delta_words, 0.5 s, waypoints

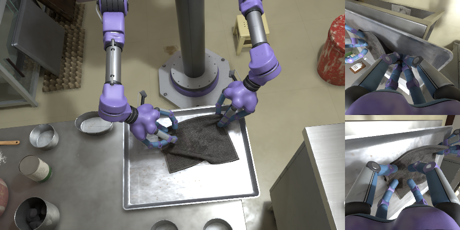R -121 1058 486, 59 81 -2, 54 -42 -73, 46, tips 0 -32 178, 33 0 179, 0 34 179, -34 1 179. L 86 1061 533, -50 81 -31, 36 52 78, 0, tips 0 10 181, 13 3 181, -1 -10 184, -9 1 183. Camera 1094, -9 88 47, 99 10 0

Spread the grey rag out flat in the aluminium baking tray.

R left 5 down 5 near 4 tipaway 0 close 19t500509500i489500499m500489499r510499500 L right 0 close 1t500470480i461497471m501546469r545499470
